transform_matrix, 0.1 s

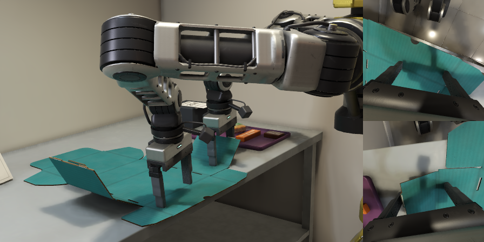R 410 -148 20, 0 -9 -100, -1 100 -9, 100. L 380 143 23, 0 -14 -99, 0 99 -14, 101. Base. Camera -148 971 406, 51 -83 -23, -86 -52 -3
right matrix: -1.000 -0.014 0.000 0.410 -0.014 0.996 -0.091 -0.148 0.001 -0.091 -0.996 0.020; gripper: 0.100
left matrix: -1.000 0.001 0.003 0.380 0.001 0.990 -0.141 0.143 -0.003 -0.141 -0.990 0.023; gripper: 0.101
base: 0.000 0.000 0.000

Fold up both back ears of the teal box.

right matrix: -1.000 -0.003 -0.001 0.433 -0.003 0.993 -0.114 -0.174 0.002 -0.114 -0.993 0.016
left matrix: -1.000 0.005 -0.002 0.380 0.005 0.985 -0.175 0.114 0.001 -0.175 -0.985 0.018; gripper: 0.100
